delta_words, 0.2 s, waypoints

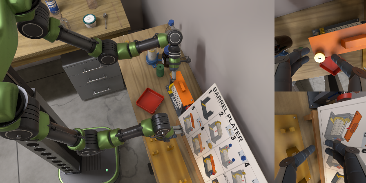R 114 1235 428, 62 77 18, 74 -64 21, 23, tips 0 -21 145, 12 20 146, -12 19 147. L 112 1192 761, 0 100 0, -5 0 -100, 53, tips 0 36 145, 12 -34 147, -12 -34 147. Base. Camera 1356, -6 87 48, 100 7 0

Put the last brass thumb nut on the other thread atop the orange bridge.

R right 0 open 1t500499500i500501501m500500500 L right 1 up 15 away 2 cw 1 tipright 1 open 1t500500500i500500500m500500500 B500500500
